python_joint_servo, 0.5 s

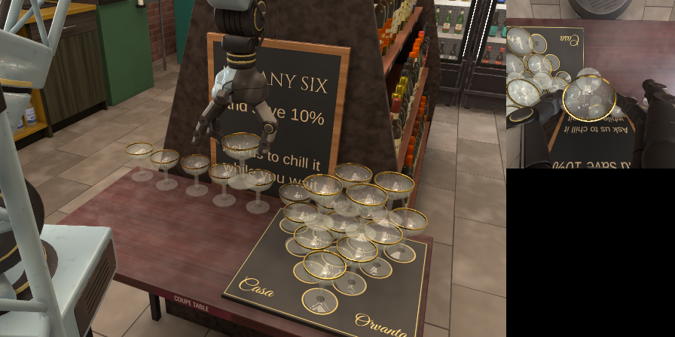R joints 43 22 15 116 -8 42 -90, 549 -286 298, 1 0 -100, 39 92 0, 78, tips 0 -54 176, 30 98 175, 0 47 178, -30 95 176. Torso joints 528. Base. Camera -348 -346 721, 88 3 -48, 4 -100 2
arm.servo_j([0.755, 0.380, 0.266, 2.030, -0.141, 0.740, -1.579])
arm.gripper.move(0.078)
arm.move_thumb(0.000, -0.054, 0.176)
arm.move_index(0.030, 0.098, 0.175)
arm.move_middle(0.000, 0.047, 0.178)
arm.move_ring(-0.030, 0.095, 0.176)
torso.move(0.528)
base.move(0.000, 0.000, 0.000)

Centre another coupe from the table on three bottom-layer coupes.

arm.servo_j([0.941, 0.340, 0.242, 1.970, -0.110, 0.838, -1.837])
arm.gripper.move(0.063)
arm.move_thumb(0.000, -0.044, 0.176)
arm.move_middle(0.000, 0.030, 0.176)
